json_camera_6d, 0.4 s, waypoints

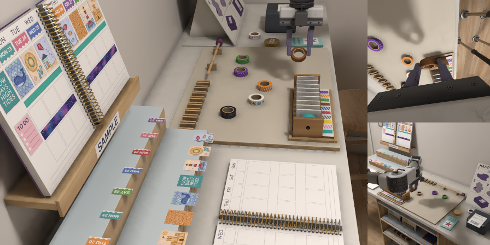R 319 -198 1257, 4 92 40, 97 5 -22, 41. Camera 647, -8 -84 -53
{"arm": {"position": [0.319, -0.198, 1.257], "rotation": [0.222, -0.394, 0.892, 0.974, 0.052, -0.219], "gripper": 0.041}}

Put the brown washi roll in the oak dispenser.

{"arm": {"position": [0.314, -0.148, 1.170], "rotation": [0.172, -0.791, 0.587, 0.973, 0.045, -0.225], "gripper": 0.036}}
